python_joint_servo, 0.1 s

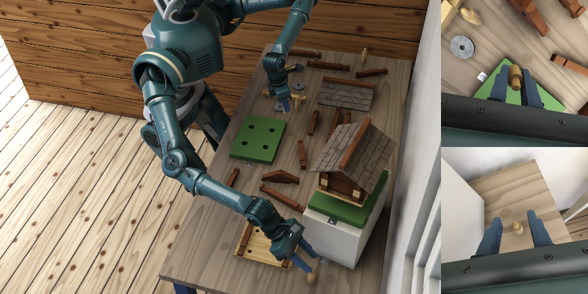R joints 56 45 -37 48 -115 49 -15, 689 -502 104, 71 1 -70, 3 -100 1, 40. L joints 104 21 -111 117 -95 78 -47, 377 65 115, 16 13 -98, 60 -80 0, 19. Torso joints 382. Base. Camera 924 -1248 1359, -38 59 -71, 88 47 -8
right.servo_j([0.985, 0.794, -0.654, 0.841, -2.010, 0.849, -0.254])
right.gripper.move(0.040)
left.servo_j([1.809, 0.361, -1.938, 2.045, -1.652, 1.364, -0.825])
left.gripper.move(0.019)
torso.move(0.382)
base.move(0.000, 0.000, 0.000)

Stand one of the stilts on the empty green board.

left.servo_j([1.791, 0.245, -1.910, 2.131, -1.657, 1.390, -0.606])
left.gripper.move(0.000)
